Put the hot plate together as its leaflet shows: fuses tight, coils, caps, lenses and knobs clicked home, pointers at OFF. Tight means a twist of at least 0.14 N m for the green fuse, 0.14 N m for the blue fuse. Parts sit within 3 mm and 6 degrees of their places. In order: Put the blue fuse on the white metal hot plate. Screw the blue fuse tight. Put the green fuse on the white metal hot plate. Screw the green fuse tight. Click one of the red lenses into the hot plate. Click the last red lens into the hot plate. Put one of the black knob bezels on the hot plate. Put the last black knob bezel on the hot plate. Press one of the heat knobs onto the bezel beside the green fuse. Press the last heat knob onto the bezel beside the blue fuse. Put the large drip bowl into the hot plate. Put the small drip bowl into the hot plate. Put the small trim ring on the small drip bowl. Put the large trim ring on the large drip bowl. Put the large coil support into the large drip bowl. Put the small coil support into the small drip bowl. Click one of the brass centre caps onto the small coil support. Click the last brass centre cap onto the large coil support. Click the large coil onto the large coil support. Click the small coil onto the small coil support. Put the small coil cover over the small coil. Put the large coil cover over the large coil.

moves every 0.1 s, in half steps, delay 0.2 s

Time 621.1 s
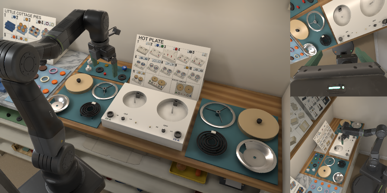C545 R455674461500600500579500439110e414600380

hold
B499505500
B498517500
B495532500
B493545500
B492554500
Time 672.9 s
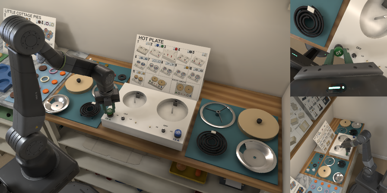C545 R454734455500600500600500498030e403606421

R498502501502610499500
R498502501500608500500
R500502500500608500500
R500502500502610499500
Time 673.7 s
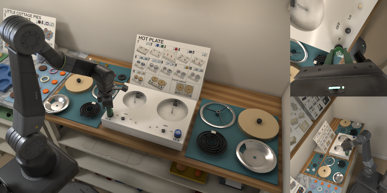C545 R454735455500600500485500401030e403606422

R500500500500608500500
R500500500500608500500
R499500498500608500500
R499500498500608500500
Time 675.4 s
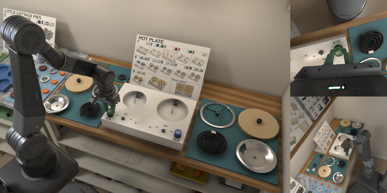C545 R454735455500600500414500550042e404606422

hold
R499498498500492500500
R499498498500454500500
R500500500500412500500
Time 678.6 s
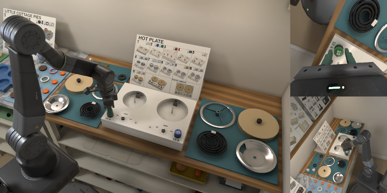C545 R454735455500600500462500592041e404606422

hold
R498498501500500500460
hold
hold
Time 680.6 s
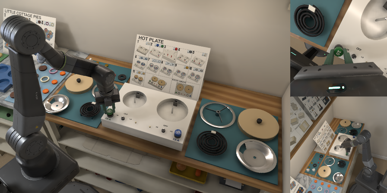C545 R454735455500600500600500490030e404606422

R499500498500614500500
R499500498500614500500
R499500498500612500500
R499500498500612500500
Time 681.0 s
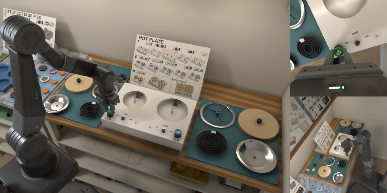C545 R454735455500600500568500426030e404606422

R501500497500612500500
R501500497500612500500
R501500497500612500500
R501500497500612500500
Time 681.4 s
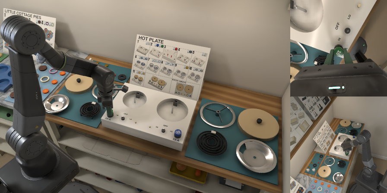C545 R454735455500600500481500402030e404606422

R501500497500612500500
R501500497500612500500
R501500497500612500500
R501500497500614500500
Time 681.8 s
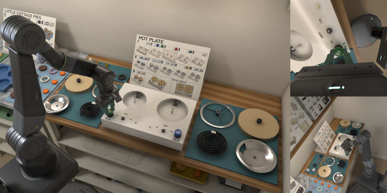C545 R454735455500600500421500439030e404606422

R499502498500614500500
R499502498500610500500
R499502498500594500500
R499500498500574500500
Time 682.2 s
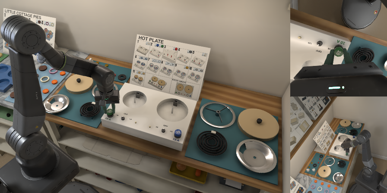C545 R454735455500600500403500525030e404606422

R499500498500544500500
hold
hold
hold
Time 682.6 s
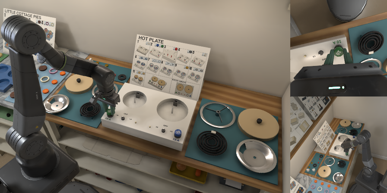C545 R454735455500600500413500550030e404606422

R499500498500500500514
R499500498500500500511
hold
hold
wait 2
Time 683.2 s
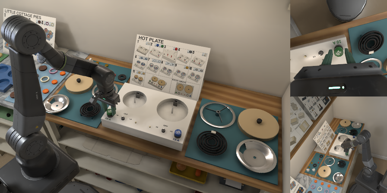C545 R454735455500600500413500550041e404606422

R499500498500474500500
R499500498500430500500
R500500500500400500500
R500498500500390500500
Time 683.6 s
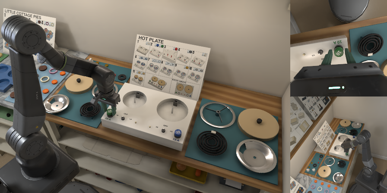C545 R454736455500600500404500529041e404606422

R499498498500388500500
R497498499500388500500
R497500499500388500500
R500500500500388500500
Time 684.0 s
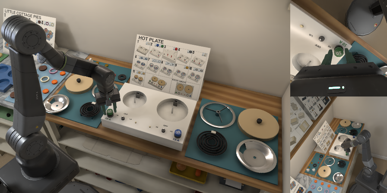C545 R454735455500600500414500449041e404606422

R500500500500388500500
R499498498500388500500
R497498499500388500500
R499498498500388500500
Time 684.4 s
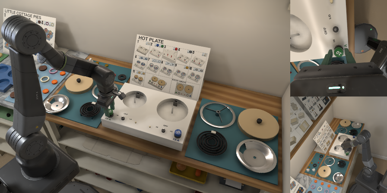C545 R454736455500600500479500402041e404606422

R500500500500388500500
R499500498500388500500
R497500499500388500500
R497498499500388500500
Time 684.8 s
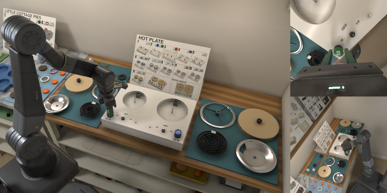C545 R454736455500600500558500418041e404606422

R500498500499388498500
R500500500499388498500
R497500499500388500500
R499500498500388500500
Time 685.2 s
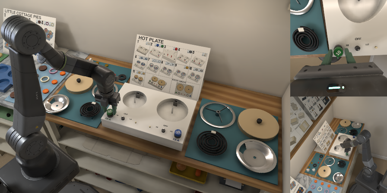C545 R454735455500600500599500488041e404606422

R499498498500388500500
R499498498499386498500
R500498500499386498500
R498500501500388500500
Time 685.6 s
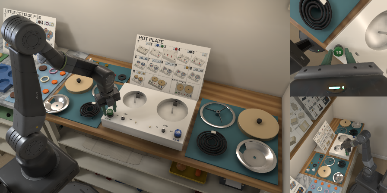C545 R454735455500600500569500573041e404606422

R498500501500388500500
R499500498500388500500
R499498498500398500500
R499498498500414500500
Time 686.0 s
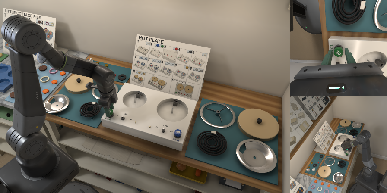C545 R454736455500600500493500600041e404606422

R499498498500440500500
R499500498500472500500
hold
hold
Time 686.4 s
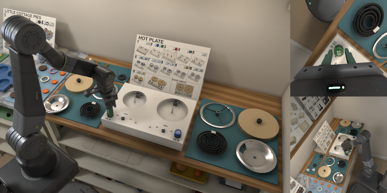C545 R454735455500600500459500591041e404606422

R498498501500502500460
hold
hold
R499500498
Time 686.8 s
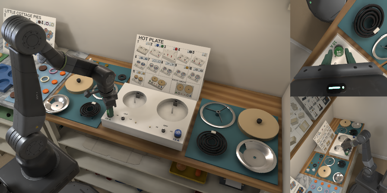C545 R454735455500600500459500591041e404606422

hold
hold
R499500498500524500500
R499500498500568500500
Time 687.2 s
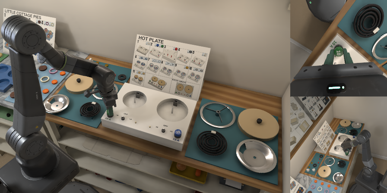C545 R454735455500600500459500591030e404606422

R499500498500600500500
R499500498500610500500
R499500498500612500500
R499500498500612500500
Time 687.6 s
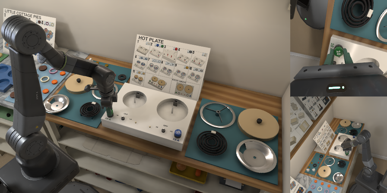C545 R454735455500600500521500598030e404606422

R499500498500612500500
R499500498500614500500
R499500498500614500500
R499500498500612500500
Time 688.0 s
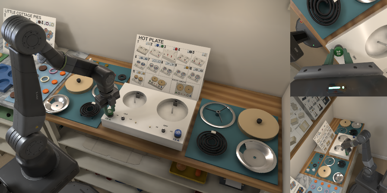C545 R454736455500600500587500550030e404606422

R500500500500612500500
R500500500500612500500
R500500500500612500500
R500500500500612500500
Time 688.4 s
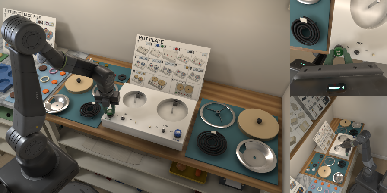C545 R454736455500600500592500460030e404606422

R500500500500612500500
R502500499500612500500
R502500499500612500500
R502500499500612500500
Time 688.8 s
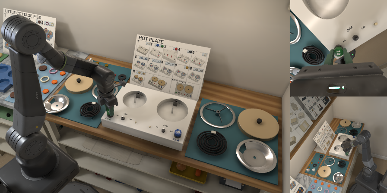C545 R454736455500600500533500405030e404606422

R501500497500612500500
R501500497500614500500
R501500497500614500500
R501500497500612500500
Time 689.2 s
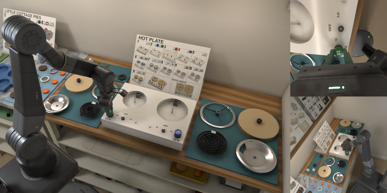C545 R454736455500600500461500408030e404606422

R501500497500612500500
R501500497500612500500
R501500497500612500500
R501502497500612500500
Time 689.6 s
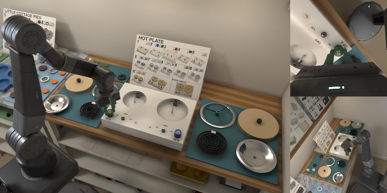C545 R454736455500600500406500466030e404606422

R501502497500604500500
R499500498500588500500
R499500498500560500500
hold
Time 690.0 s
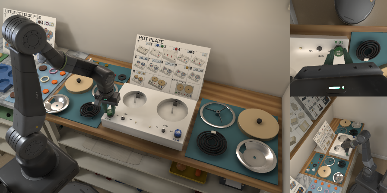C545 R454736455500600500410500544030e404606422

R499500498500506500500
hold
hold
R499500498500500500514
R499500498500500500511
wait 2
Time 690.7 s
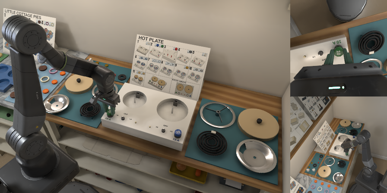C545 R454736455500600500413500550030e404606422

hold
R499500498
R499500498500478500500
R499500498500438500500
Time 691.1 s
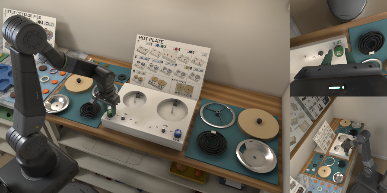C545 R454736455500600500413500550041e404606423

R500498500500410500500
R500498500500400500500
R497498499500398500500
R497500499500398500500
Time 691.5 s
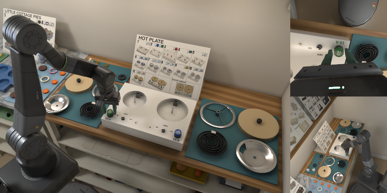C545 R454736455500600500400500495041e404606423

R499500498500398500500
R500498500500398500500
R500498500500398500500
R497498499500400500500
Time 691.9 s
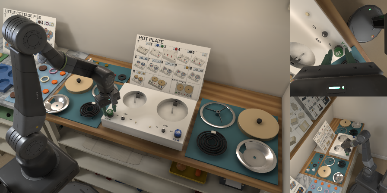C545 R454736455500600500431500428041e404606422

R499500498500400500500
R499500498500398500500
R500500500500406500500
R498498501500418500500
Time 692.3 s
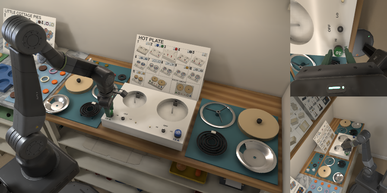C545 R454736455500600500499500400041e404606422

R497498499500442500500
R499500498500472500500
R499500498
hold
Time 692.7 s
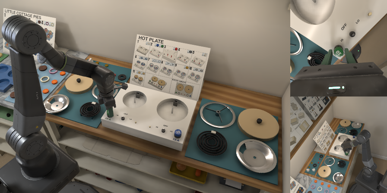C545 R454736455500600500541500409041e404606422

R497498499500502500460
hold
R500500500500500500500
R500500500
hold
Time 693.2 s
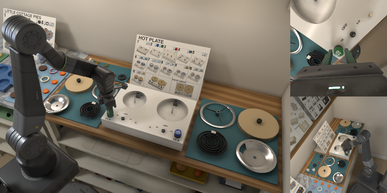C545 R454736455500600500541500409030e404606422

hold
R499500498500520500500
R499500498500558500500
R499500498500584500500
